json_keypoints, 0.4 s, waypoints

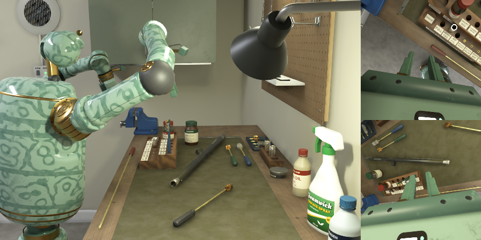R 426 -246 1222, 37 0 -93, -61 -76 -24, 24. L 432 240 1121, 38 0 -93, -20 -98 -8, 33. Base. Camera -281 -1372 1397, 53 82 -20, 84 -55 -1
{"right": {"points": [382.2, -246.6, 1333.3, 439.7, -229.8, 1227.1, 413.2, -262.9, 1216.4]}, "left": {"points": [386.7, 240.3, 1232.1, 426.9, 214.5, 1119.0, 437.4, 265.9, 1123.2]}, "base": [0.0, 0.0, 0.000]}

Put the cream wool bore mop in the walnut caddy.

{"right": {"points": [381.8, -245.7, 1333.9, 439.8, -229.0, 1227.9, 413.2, -262.1, 1217.2]}, "left": {"points": [385.3, 241.2, 1232.0, 426.8, 215.1, 1119.4, 437.5, 266.4, 1123.7]}, "base": [7.5, 71.1, -0.204]}
